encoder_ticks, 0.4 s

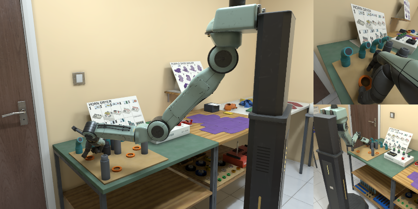R joints -22 35 58 -42 -77 113, 788 131 35, 44 10 -89, 21 -98 0, 36, tips 20 18 137, 20 94 139, 8 52 90, -13 48 80. Torso joints 609. Base. Camera -232 968 584, 54 -82 -21, -84 -55 -2
1800,2447,2703,1570,1170,3330,36,20,18,137,20,94,139,8,52,90,-13,48,80,609,0,0,2048

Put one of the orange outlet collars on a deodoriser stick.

1799,2448,2666,1564,1197,3356,36,20,18,137,20,95,139,8,52,90,-13,48,80,609,0,0,2048
